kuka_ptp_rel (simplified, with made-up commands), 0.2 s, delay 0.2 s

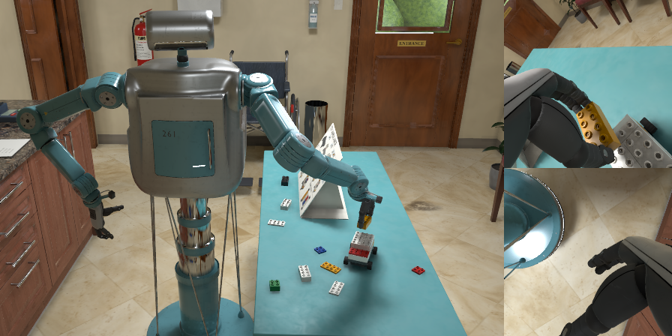R joints -14 74 -61 117 -138 46 -96, -3 -303 767, -73 41 -55, 45 -33 -83, 96, tips 15 -12 123, 21 106 124, 4 106 125. L joints 76 17 129 100 -92 -30 43, 95 612 847, 1 -1 -100, 88 -47 1, 57, tips 15 -11 124, 21 -83 125, 4 -84 125. Torso joints 390. Base. Camera 1617 286 1707, -92 -4 -40, -4 100 0

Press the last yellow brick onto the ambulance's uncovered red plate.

R: PTP_REL {A1 -0.08, A2 0.13, A3 0.02, A4 0.21, A5 -0.16, A6 0.00, A7 0.20}
L: PTP_REL {A1 -7.45, A2 -5.91, A3 -5.44, A4 2.13, A5 20.10, A6 -8.87, A7 -20.98}
L: GRIP(42.6)
